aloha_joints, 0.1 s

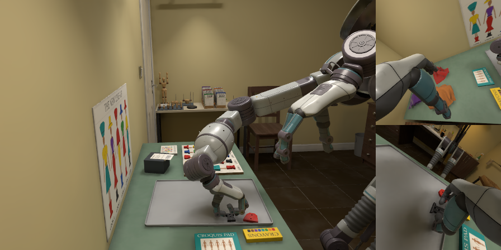R joints 97 8 -96 68 110 -96 -121, 622 99 15, -3 -1 -100, -100 -4 3, 16, tips 24 32 133, 26 84 135, 9 54 93. L joints 105 94 -59 141 71 -87 66, 498 416 403, 2 1 -100, -94 -35 -3, 119, tips 22 14 152, 30 -130 154, 6 -130 154. Torso joints 459. Base. Camera 783 1053 645, -1 -96 -26, -100 1 -2
[1.826, 1.646, -1.036, 2.454, 1.234, -1.511, 1.149, 1.00, 0.022, 0.014, 0.152, 0.030, -0.130, 0.154, 0.006, -0.130, 0.154, 1.701, 0.132, -1.683, 1.192, 1.914, -1.670, -2.114, 0.14, 0.024, 0.032, 0.133, 0.026, 0.084, 0.135, 0.009, 0.054, 0.093, 0.459, 0.000, 0.000, 0.000]

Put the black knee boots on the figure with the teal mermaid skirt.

[1.826, 1.646, -1.036, 2.455, 1.234, -1.511, 1.149, 1.00, 0.022, 0.014, 0.152, 0.030, -0.130, 0.154, 0.006, -0.130, 0.154, 1.692, 0.129, -1.685, 1.182, 1.906, -1.666, -2.122, 0.14, 0.024, 0.031, 0.133, 0.026, 0.084, 0.135, 0.009, 0.054, 0.093, 0.459, 0.000, 0.000, 0.000]
